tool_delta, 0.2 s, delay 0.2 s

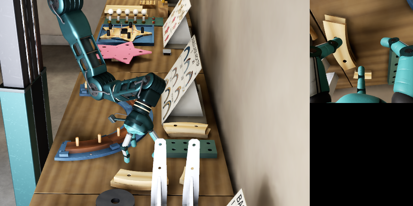R -40 850 1304, 0 100 1, 66 -1 75, 94, tips 0 -55 153, 48 28 152, -47 27 152. Base. Camera 1788, 1 45 89, 100 -2 0

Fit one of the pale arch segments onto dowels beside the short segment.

R437458512500499542501t500501500i500500500m500500500 B500500500
